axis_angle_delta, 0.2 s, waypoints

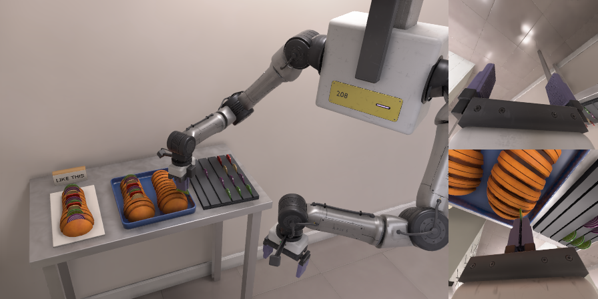R 369 -466 92, 0 0 -100, -98 -19 0, 2. L 450 -3 106, 0 0 -100, 0 -100 0, 94. Camera 1164 311 917, -68 -51 -52, -62 78 4

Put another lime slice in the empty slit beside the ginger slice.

right position: 5.1 -3.3 1.2; rotation: 0.00 -0.03 1.00 19.0; gripper: 0.4
left position: 0.0 0.0 0.0
